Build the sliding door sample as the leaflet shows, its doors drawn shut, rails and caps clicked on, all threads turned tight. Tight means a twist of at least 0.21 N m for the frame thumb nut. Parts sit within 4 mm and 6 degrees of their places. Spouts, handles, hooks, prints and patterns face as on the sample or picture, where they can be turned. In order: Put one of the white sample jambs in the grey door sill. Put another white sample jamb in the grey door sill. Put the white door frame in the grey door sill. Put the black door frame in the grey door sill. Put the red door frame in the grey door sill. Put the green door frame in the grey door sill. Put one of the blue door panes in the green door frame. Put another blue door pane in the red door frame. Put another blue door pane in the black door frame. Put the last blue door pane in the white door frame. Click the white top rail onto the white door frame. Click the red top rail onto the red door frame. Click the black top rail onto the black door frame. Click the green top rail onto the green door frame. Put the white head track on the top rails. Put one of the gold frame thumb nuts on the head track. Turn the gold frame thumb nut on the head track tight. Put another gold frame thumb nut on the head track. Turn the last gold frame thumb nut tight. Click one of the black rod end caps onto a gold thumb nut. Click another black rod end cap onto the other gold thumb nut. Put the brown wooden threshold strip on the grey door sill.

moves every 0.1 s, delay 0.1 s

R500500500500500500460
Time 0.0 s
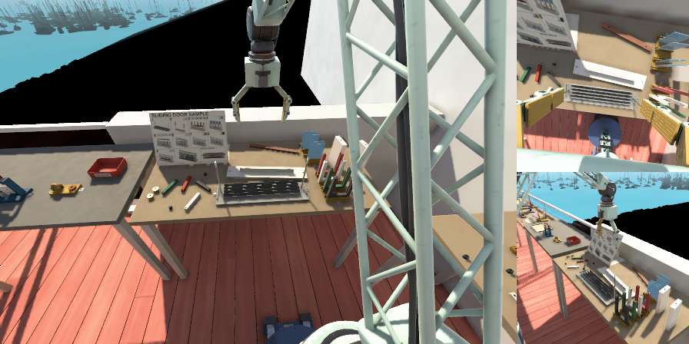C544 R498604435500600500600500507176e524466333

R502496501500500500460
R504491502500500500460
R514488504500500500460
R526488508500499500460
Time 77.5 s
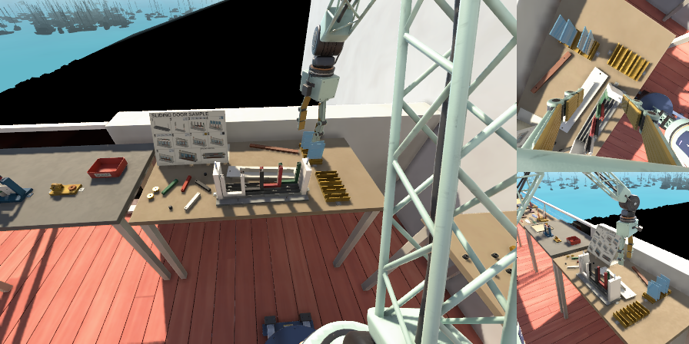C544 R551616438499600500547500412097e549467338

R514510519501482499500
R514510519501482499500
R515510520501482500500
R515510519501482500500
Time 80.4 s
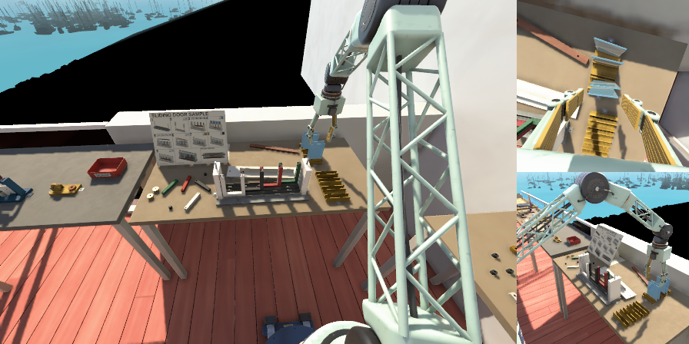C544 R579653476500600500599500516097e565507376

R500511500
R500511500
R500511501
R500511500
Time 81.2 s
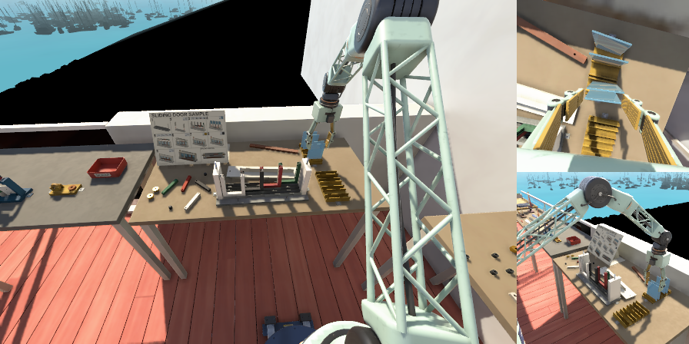C544 R579662476500600500599500516097e566512379

R500499500500500500460
R500500500500500500460
R500500500500500500460
R500500500500500500460
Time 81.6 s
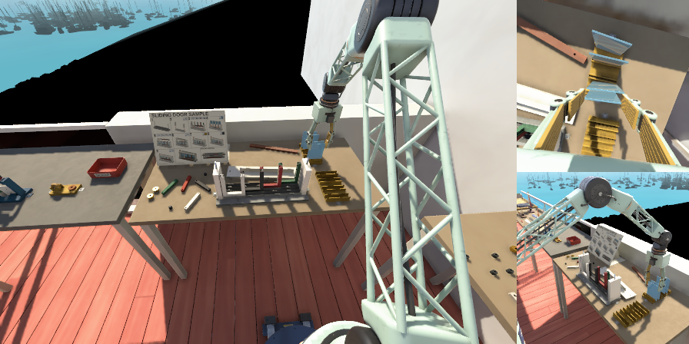C544 R579662476500600500599500516085e566512379

R500500500500500500490
R500500500500500500490
R500500500500500500490
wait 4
R500494500
R500486500
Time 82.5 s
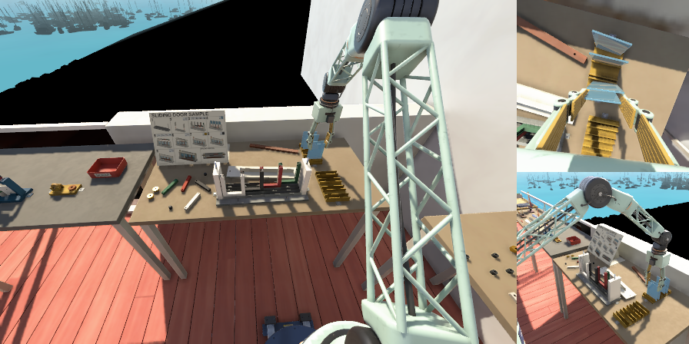C544 R579662476500600500599500516082e566512379

R500475499500501500500
R499470498
R497473492500504500500
R495483489500506500500
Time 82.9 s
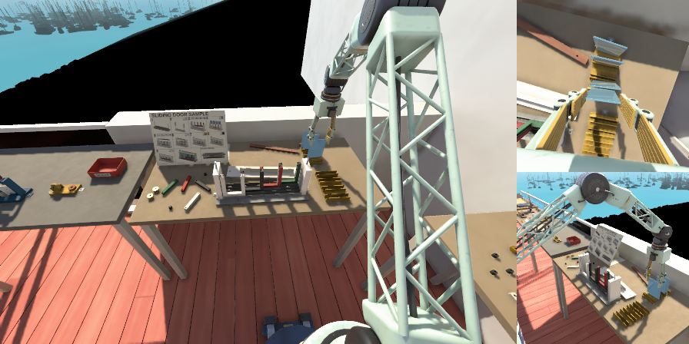C544 R579652476500600500599500515082e565507375

R496498490499505500500
R498509495
R499512498
R499507499
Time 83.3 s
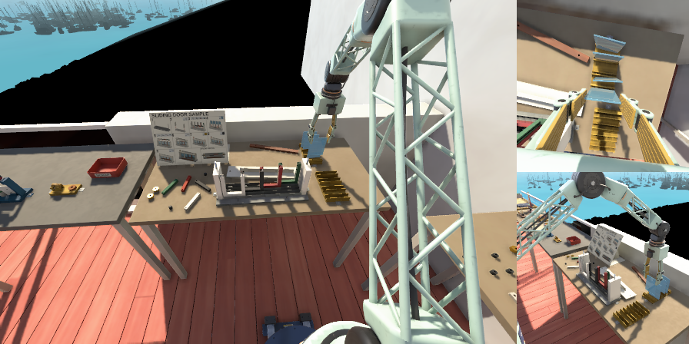C544 R577650472500600500600500508082e564502373

R500502500500501500500
hold
hold
hold
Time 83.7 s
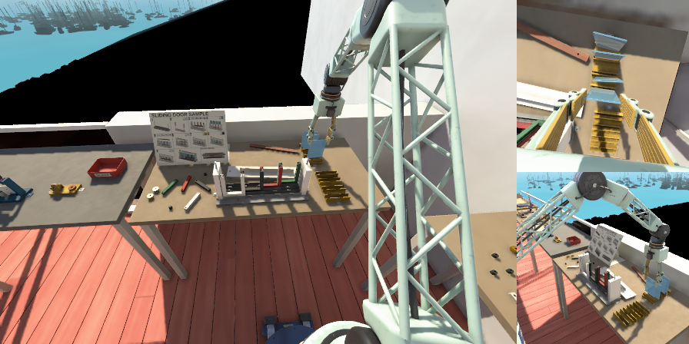C544 R577652472500600500600500507082e564504374

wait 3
R500501500493500500500
R500501500486500499500
R500503501483500499500
R500503500483499498500
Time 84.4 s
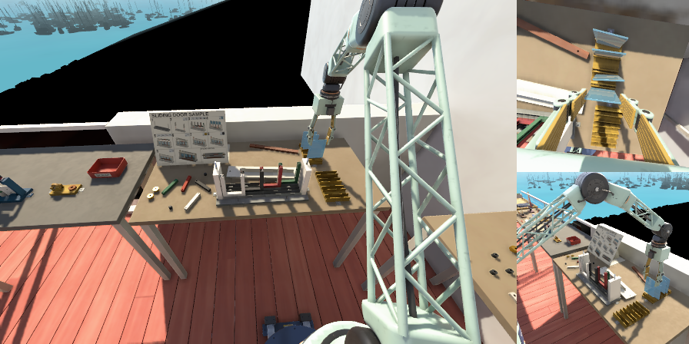C544 R577652472500600490600500507082e564510378

R500505500485499498500
R499508499487500499500
R500509499
R500511500497500500500
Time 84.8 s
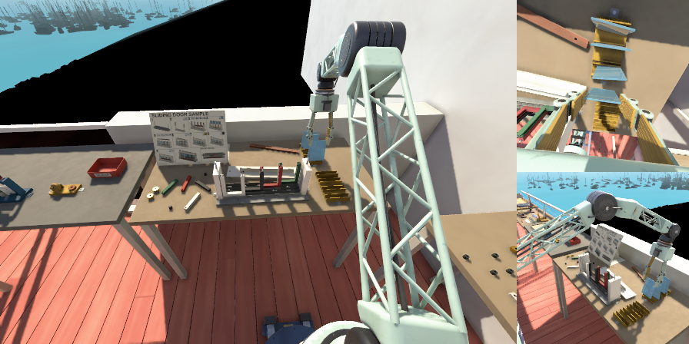C544 R577653472502595469600500508082e563530389

R500510500
R500511500
R500508500
R500507500
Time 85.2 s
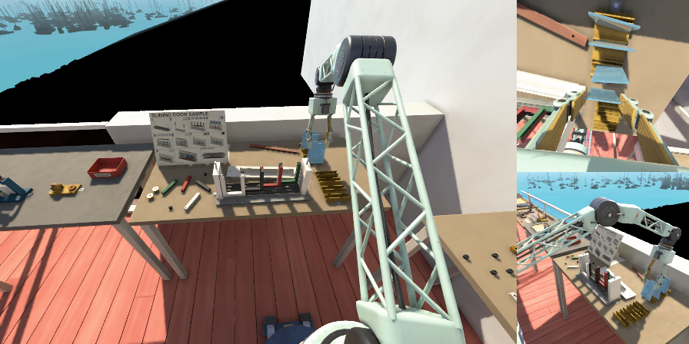C544 R577658471502594466600500508082e563535391

R500505500
R500501500501500500515
hold
R500499500500500500500
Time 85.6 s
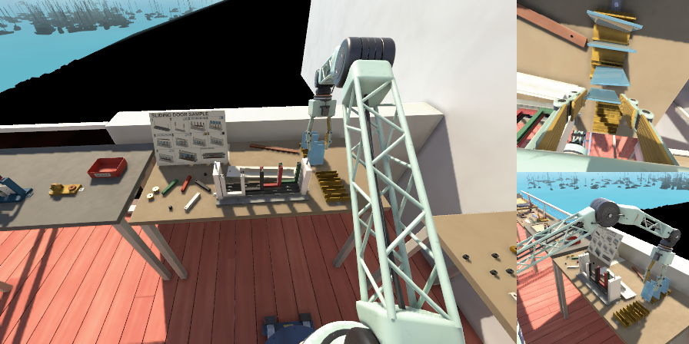C544 R577660472502594466600500508082e563536391

hold
hold
hold
hold
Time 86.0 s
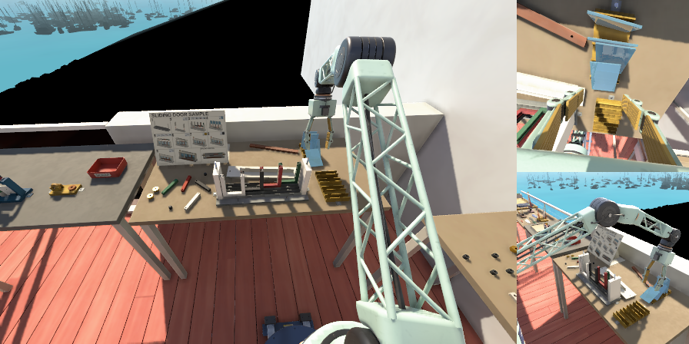C544 R577660472502594466600500508098e563536392

hold
hold
hold
R500493500
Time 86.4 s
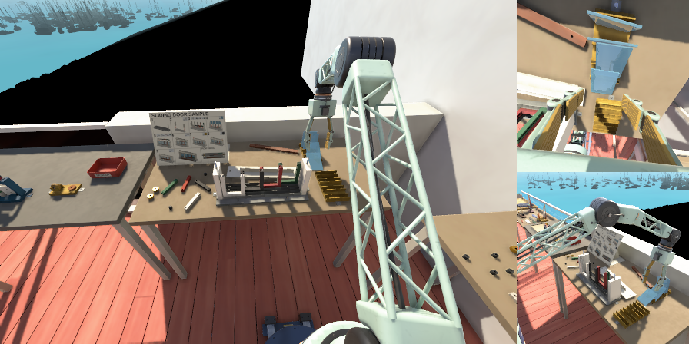C544 R577660472502594466600500508098e563536391

R500486500500500500460
R500479500501497501460
R500477500502492503460
R500482499502487504460
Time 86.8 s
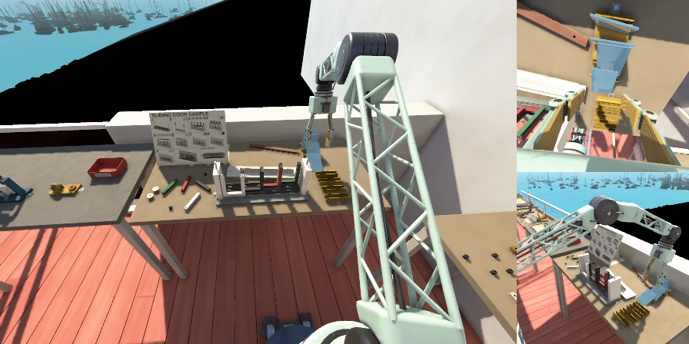C544 R577655472503594467600501510086e563532390

R501489500503484505460
R500494500503483506460
R500494500503483506469
R500496501504483505500
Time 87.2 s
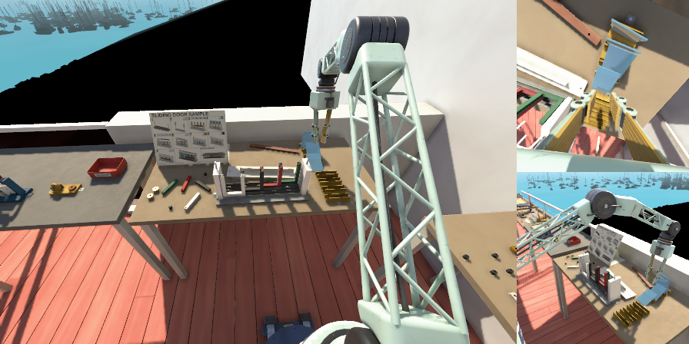C544 R577649472502596472594507532029e563524386

R500498501504483504500
R500497500504483504500
R500497500504482504500
R500498500504482504500
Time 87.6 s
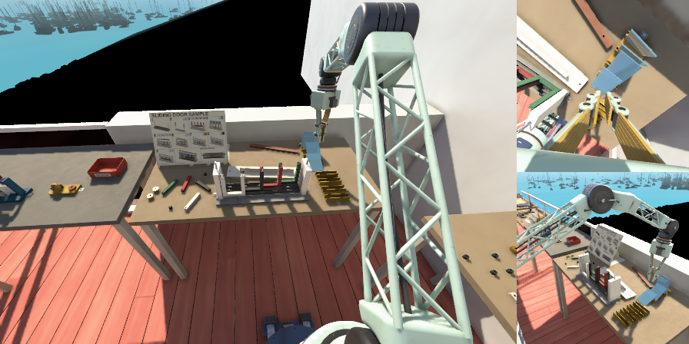C544 R577647472502597478582511557012e563518383

R500499500504483504500
R500498500504483504500
R500499500504482503500
R500499500504482503500
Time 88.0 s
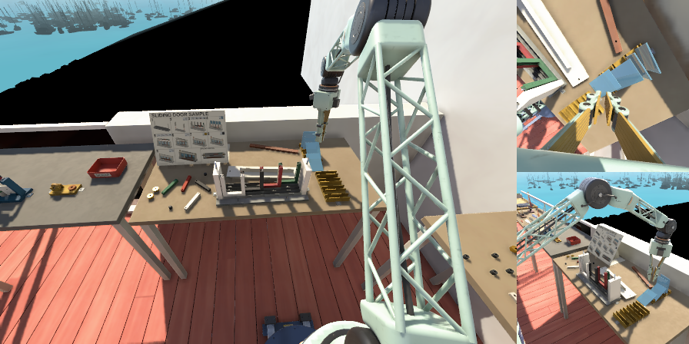C544 R577647472501599484562512577012e563513380

R500499500504482503500
R500500500504482502500
R499500500504482502500
R499499500504483502500
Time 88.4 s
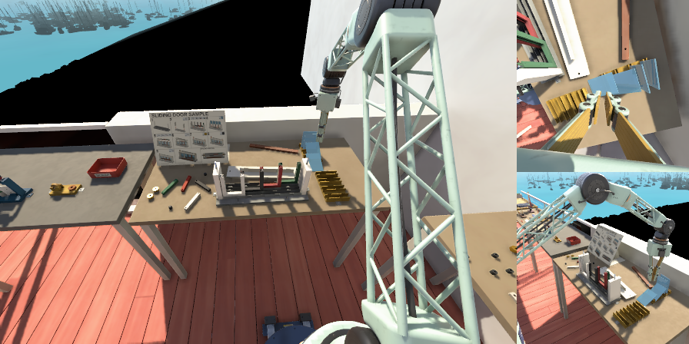C544 R577647472501599490537509592012e564508376

R501500501504483502500
R500502500504482501500
R500503500504482501500
R500505500503485501500
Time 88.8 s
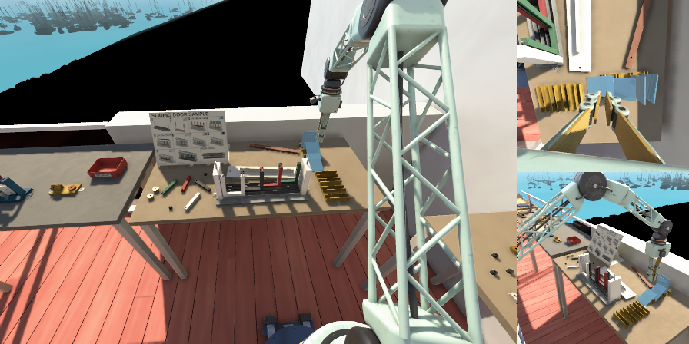C544 R577647472500600496510504599012e564504373

R501509500503489500500
R500510500502494500500
R500506500
R500504500
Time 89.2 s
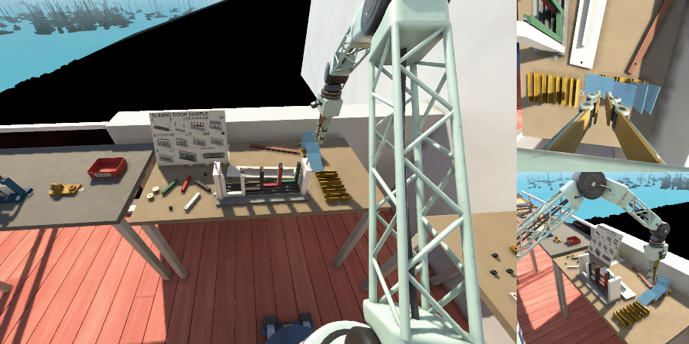C544 R577650472500600500492500600012e564503373

hold
hold
hold
hold
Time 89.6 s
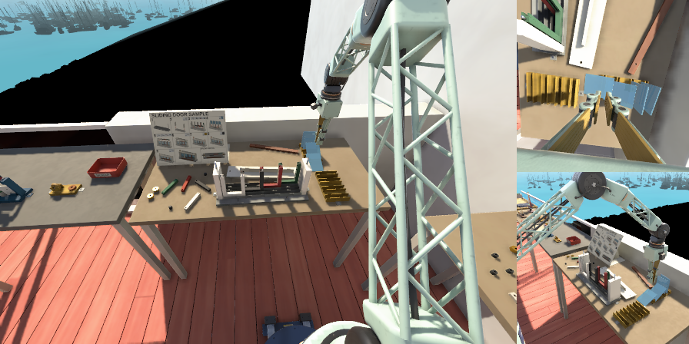C544 R577651472500600500492500600012e564503373

R500493501500501500540
R500487502500503500540
R499482504500509500540
R499483507500515500540
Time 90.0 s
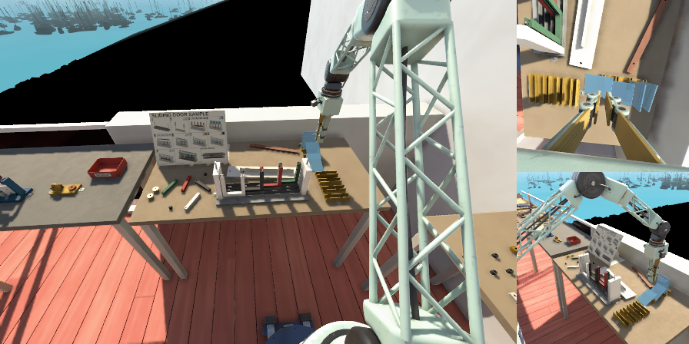C544 R577647472500600500496500600015e564502372

R499486508499517500540
R499490508500517500540
R498495508500517500540
R498496508500518500540
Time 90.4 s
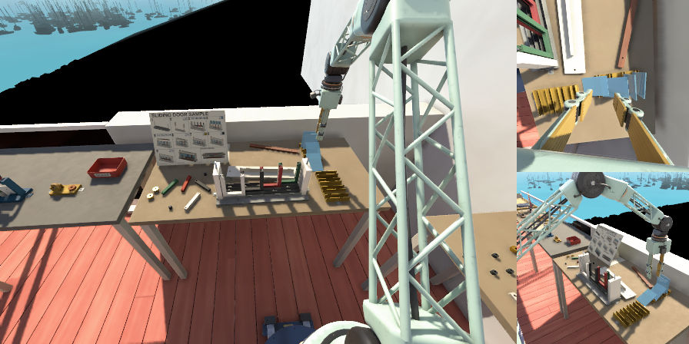C544 R577642476500600500522500597061e563502372

R499497509500518500530
R499497508500517500500
R499498508501517500500
R499499508501517500500
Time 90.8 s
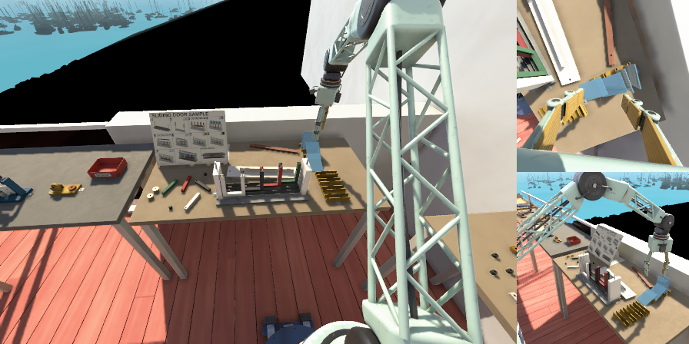C544 R576640480500600500548500588098e563504374

R499499508500518500500
R498500509500518500500
R498501509500517500500
R499501508501517500500
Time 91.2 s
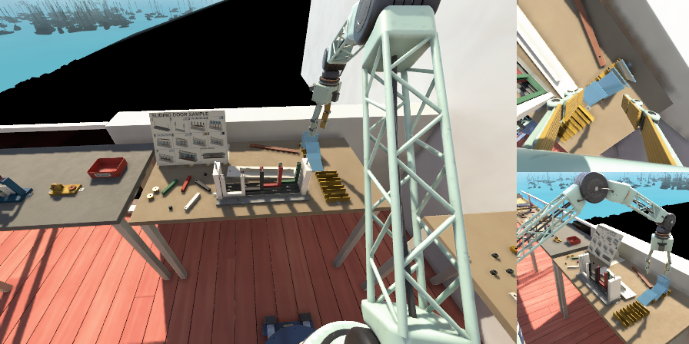C544 R575640483500600500571500571098e563507376

R499501508501517500500
R499501508500517500500
R499502509500517500500
R499503508500517500500
